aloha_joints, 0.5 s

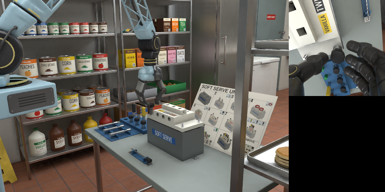R joints 22 39 20 111 -23 34 -137, 671 -74 214, 0 0 -100, -86 51 0, 33, tips 0 -29 176, 30 27 178, 0 27 178, -30 27 178. Torso joints 615. Base. Camera -203 -892 527, 69 68 -23, 70 -72 -3
[0.391, 0.684, 0.344, 1.937, -0.399, 0.587, -2.387, 0.22, 0.000, -0.029, 0.176, 0.030, 0.027, 0.178, 0.000, 0.027, 0.178, -0.030, 0.027, 0.178, 0.615, 0.000, 0.000, 0.000]

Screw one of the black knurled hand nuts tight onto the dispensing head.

[0.440, 0.710, 0.402, 1.939, -0.469, 0.582, -2.569, 0.18, 0.000, -0.022, 0.176, 0.030, 0.020, 0.178, 0.000, 0.028, 0.178, -0.030, 0.020, 0.178, 0.615, 0.000, 0.000, 0.000]
